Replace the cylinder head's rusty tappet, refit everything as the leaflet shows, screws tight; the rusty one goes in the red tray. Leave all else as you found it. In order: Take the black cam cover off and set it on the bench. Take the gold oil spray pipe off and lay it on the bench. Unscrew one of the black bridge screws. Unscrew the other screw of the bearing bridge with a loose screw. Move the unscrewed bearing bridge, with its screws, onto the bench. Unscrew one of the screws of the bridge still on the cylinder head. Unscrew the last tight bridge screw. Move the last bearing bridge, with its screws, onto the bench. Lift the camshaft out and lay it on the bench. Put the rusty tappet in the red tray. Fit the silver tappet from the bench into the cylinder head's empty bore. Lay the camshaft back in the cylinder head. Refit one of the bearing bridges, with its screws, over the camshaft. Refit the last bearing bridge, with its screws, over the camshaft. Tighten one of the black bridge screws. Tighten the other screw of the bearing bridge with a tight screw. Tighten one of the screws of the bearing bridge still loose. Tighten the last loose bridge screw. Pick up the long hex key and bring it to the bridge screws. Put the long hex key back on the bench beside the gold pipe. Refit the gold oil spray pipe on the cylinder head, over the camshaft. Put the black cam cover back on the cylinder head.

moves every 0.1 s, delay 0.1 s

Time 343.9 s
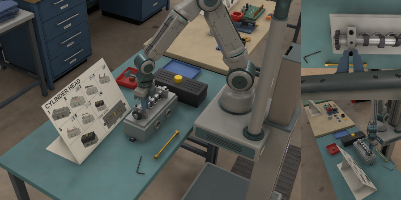C538 R497748556500600500556500583009e561629578

R502500500500558500500
R502500500500558500500
R502500500500559500500
R501500500500559500500
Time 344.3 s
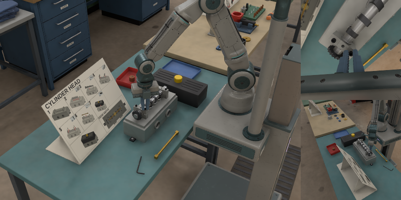C538 R497748556500600500600500508009e562628572

R501500500500558500500
R501500500500558501500
R501501500500559501500
R501501500500559501500e493504484
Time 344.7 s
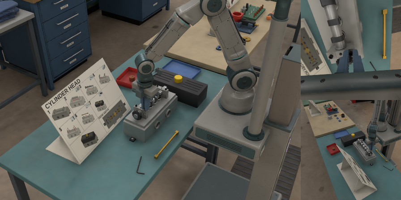C538 R497748556500600500569500428009e563628566

R501501500500559500500
R501501500500558500500
R501501500500558501500
R501501500500559501500
